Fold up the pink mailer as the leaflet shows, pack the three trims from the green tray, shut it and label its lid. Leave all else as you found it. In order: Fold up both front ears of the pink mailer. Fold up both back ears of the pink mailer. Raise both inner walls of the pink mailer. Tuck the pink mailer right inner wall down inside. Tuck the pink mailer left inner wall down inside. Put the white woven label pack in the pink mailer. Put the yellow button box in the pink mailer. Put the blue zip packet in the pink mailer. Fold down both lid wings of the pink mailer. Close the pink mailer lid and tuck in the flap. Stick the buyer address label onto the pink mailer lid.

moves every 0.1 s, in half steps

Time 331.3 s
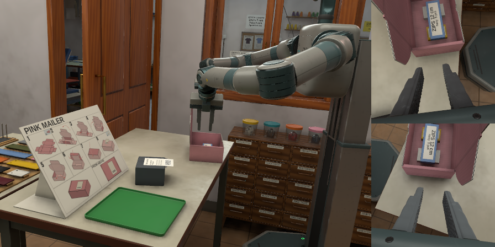C514 R529589684499587450400503508034e602524766 L523589584505587550600498494036e566523478

R382474474466494504500e430528454 L385476532534498496500
R415480482474500503500 L418482524526498497500
R454488489 L457488513516498500497
L486494504506500501497
L500494500502500502500
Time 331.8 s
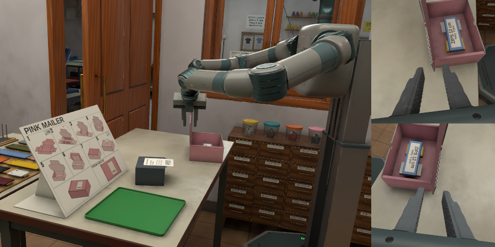C514 R515587682499579439400503506034e594527760 L510587588506579561600497494033e563525483

hold
R500498500500500500500
L500500500
hold
hold
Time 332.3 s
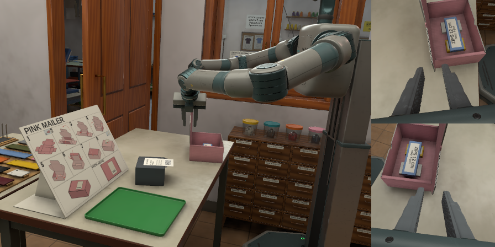C514 R515587682498579438400503506034e594527760 L510587588506579561600497494033e563526483

L504498500
R504498500
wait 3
R502498498
hold
hold
R502522480 L504522520500498500500
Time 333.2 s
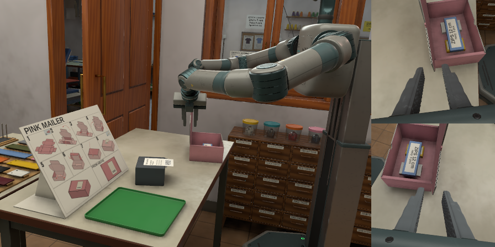C514 R515587682498579438400503506034e594527760 L510587588506579561600497494033e563526483

R501548460 L506548537
R503570443 L511570555500496500500
R501572443 L507572556
R503552457 L507552541500496500500
hold
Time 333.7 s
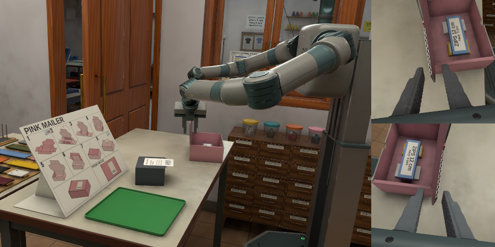C514 R515598673499579438400503506034e590534755 L511598597505579561600497496033e560532489

L505508507
hold
R502498498
R500500498500500500466 L502498500500500500467
hold
